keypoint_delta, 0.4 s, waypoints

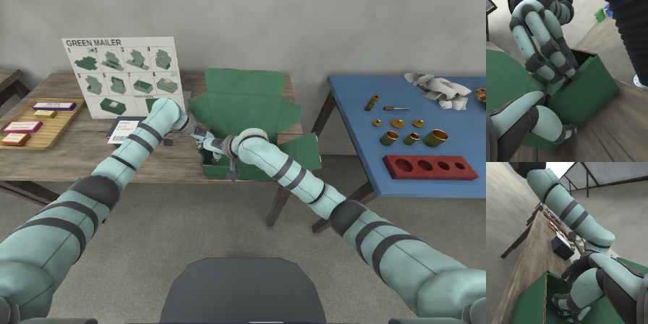R -114 475 343, -32 93 18, -82 -36 45, 27, tips 13 19 105, 18 60 105, 3 58 103. L -126 538 411, 3 100 0, -100 3 4, 5, tips 12 -33 103, 17 -50 105, 3 -51 104. Base. Head 0 48. Camera 1340, 0 83 56, 100 0 0

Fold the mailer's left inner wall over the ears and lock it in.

R498511504532513481477492513t500487500i500513501m500527503 L499501502495500499507499498t500502499i499496500m500497500
